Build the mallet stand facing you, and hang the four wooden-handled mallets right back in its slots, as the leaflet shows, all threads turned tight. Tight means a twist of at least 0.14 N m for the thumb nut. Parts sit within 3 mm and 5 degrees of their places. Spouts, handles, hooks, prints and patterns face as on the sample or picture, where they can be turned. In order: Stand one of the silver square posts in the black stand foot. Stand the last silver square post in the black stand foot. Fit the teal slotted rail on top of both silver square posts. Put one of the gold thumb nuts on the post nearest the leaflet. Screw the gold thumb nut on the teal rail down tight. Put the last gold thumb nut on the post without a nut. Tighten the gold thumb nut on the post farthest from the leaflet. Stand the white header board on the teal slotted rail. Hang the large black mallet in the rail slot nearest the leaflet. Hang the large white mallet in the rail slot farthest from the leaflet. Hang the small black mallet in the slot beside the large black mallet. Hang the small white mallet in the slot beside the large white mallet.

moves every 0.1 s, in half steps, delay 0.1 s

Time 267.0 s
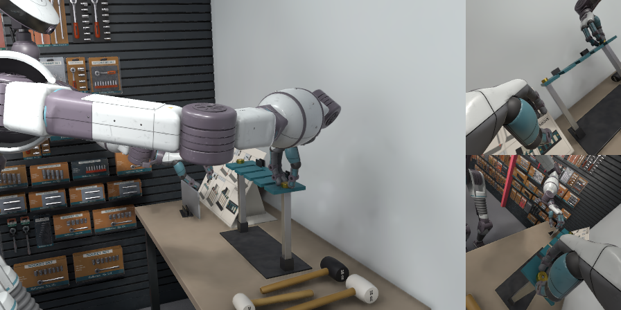C513 R537603604499600500438499579021t522536653i530578655m506578654e486547502 L468625697556583506418556490034t521469653i529415654m506415654e328549749

Rt500507498i500496498m500499499
R500500500498510501500t500505499i500498499
R500500500497538500500t500505499i500497499
R499498498499564498500m500499500e480490430
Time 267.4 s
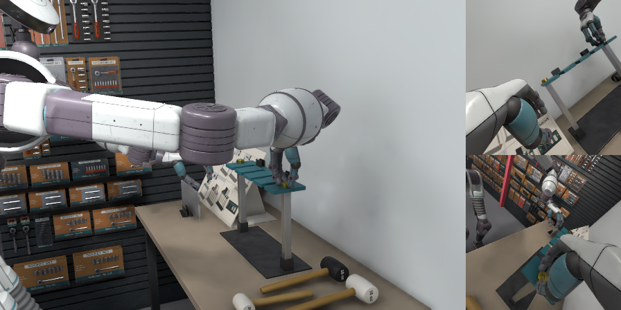C513 R537603604499600499442500581020t521537653i530578654m506577654e486547502 L468626698556583506418556489034t521469653i529415654m506415654e328549749

R496498498500582497500t501506499i499497499e474478415
R496498498502588499500t501507499i499496499m500498500e473466416
R497498500502586499500t502508498i499494498
R498500501502578499500t502509498i500493498m500497499
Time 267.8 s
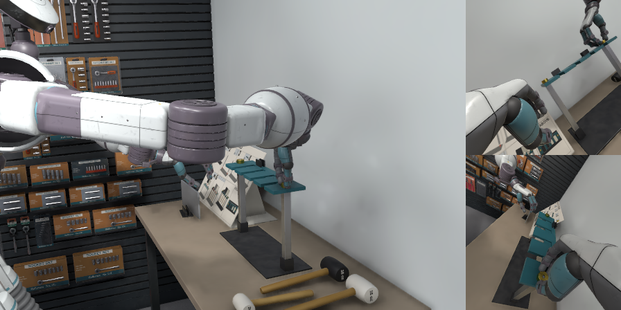C513 R537603604499600498501502600019t521538653i530578654m506577654e480542485 L468625697556583506418556490034t521469653i529415654m506415654e328549749

R500500503502574499500t502510497i500491498m500496499e483470457
R501498502502572499500t502511497
R500498500500570497500t502512497i500491498m501496499e494462482
R500500500500568497500
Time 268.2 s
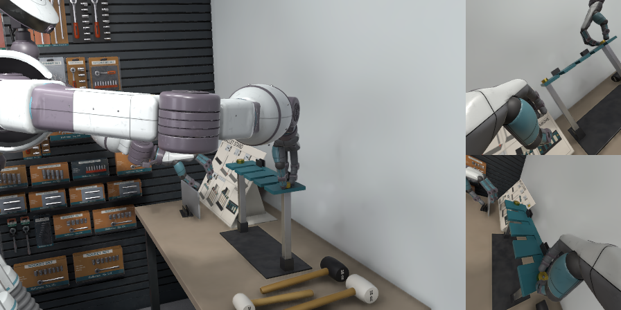C513 R537603605498600499548501588018t521538653i530577654m506576654e478536479 L468625698556583506418556490034t521469653i529415654m506415654e328549749

R498498501500570497500
R498500501500572497500e507492512
R501500502499576498500
R501500502499584498500
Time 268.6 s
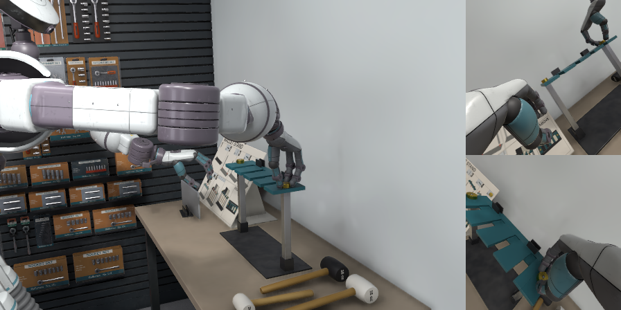C513 R537602605499600501584501554018t521538653i530577654m506576654e479534481 L468625697556583506418556490034t521469653i529415654m506415654e328549749

R501500502497596500500e526504563
R501500502496604498500
R502500503496610498500e535502601
R502500503496612498500
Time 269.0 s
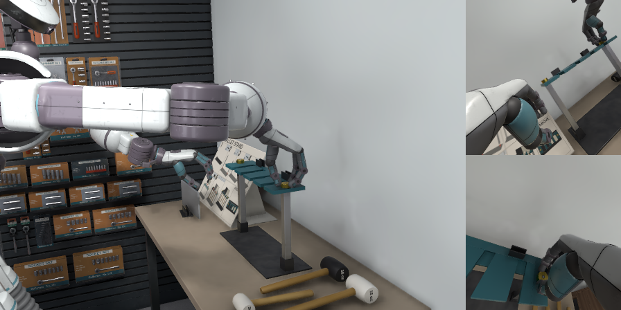C513 R537603605499600501600501498018t521538653i530577654m506576654e483535490 L468625698556583506418556490034t521469653i529415654m506415654e328549749

R502498503496612498500e528512619
R500500503494604499500t501506499i499496499m500498499e523500612
R500500503494590499500t501500500i500499500m500499500e518468601
R500500500494564499500t500499500i500501500m500501500e512460576
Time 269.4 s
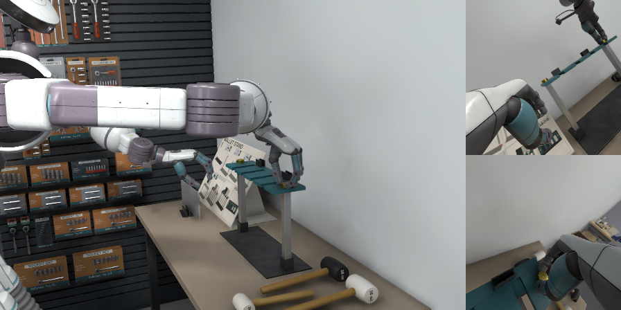C513 R537603605500600502568501427018t521538653i530577655m506576654e489534515 L468626697556583506418556490034t521469653i529415654m506415654e328549749

R500498500496534501500t500499500
Rt500499500i500501500
Rt500499500m500501500
Rt500495500i500505500m500505500
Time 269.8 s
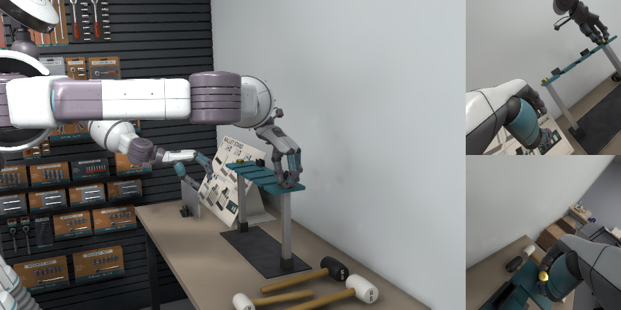C513 R537603605500600500557500418022t521536653i530579655m506578655e490531520 L468625698556583506418556489034t521469653i529415654m506415654e328549749

Rt500494500i500508499m500509499
Ri500506500m500507500
Rt500498500m500503500
Ri499500500
